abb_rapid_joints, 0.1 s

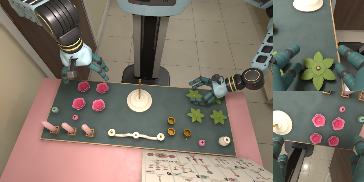R joints 91 48 -76 101 -86 105 -47, 472 -198 244, 0 0 -100, 19 -98 0, 112, tips 19 -66 131, 19 66 131, -19 66 131, -19 -66 131. L joints 45 77 -73 102 134 -54 -5, 398 223 50, 1 -79 -61, -100 -1 0, 63, tips 19 40 131, 19 -39 131, -19 -39 131, -19 39 131. Torso joints 688. Base. Camera 768 4 696, -48 -5 -87, -10 100 -1
T_ROB_R: MoveAbsJ [91.2,47.6,-75.9,101.1,-86.2,104.7,-46.6], vmax, fine, tool0;
T_ROB_R: g_MoveTo 111.7;
T_ROB_R: Set_thumb [18.6,-65.9,131.1];
T_ROB_R: Set_index [18.6,65.8,131.2];
T_ROB_R: Set_middle [-18.6,65.8,131.2];
T_ROB_R: Set_ring [-18.6,-65.8,131.2];
T_ROB_L: MoveAbsJ [45.0,76.9,-73.4,102.0,133.8,-54.0,-4.9], vmax, fine, tool0;
T_ROB_L: g_MoveTo 62.5;
T_ROB_L: Set_thumb [18.6,39.7,131.4];
T_ROB_L: Set_index [18.6,-39.0,131.3];
T_ROB_L: Set_middle [-18.6,-39.0,131.3];
T_ROB_L: Set_ring [-18.6,39.0,131.4];
Set_torso [687.8];
Set_base [0.0,0.0,0.0];

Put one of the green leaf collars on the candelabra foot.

T_ROB_R: Set_thumb [18.6,-65.8,131.2];
T_ROB_R: Set_index [18.6,65.7,131.2];
T_ROB_R: Set_middle [-18.6,65.7,131.2];
T_ROB_R: Set_ring [-18.6,-65.7,131.2];
T_ROB_L: MoveAbsJ [44.4,76.1,-73.6,101.1,133.6,-53.4,-5.6], vmax, fine, tool0;
T_ROB_L: g_MoveTo 63.7;
T_ROB_L: Set_thumb [18.6,40.1,131.4];
T_ROB_L: Set_index [18.6,-39.9,131.4];
T_ROB_L: Set_middle [-18.6,-39.9,131.4];
T_ROB_L: Set_ring [-18.6,39.9,131.4];
Set_base [-0.2,-0.2,0.0];
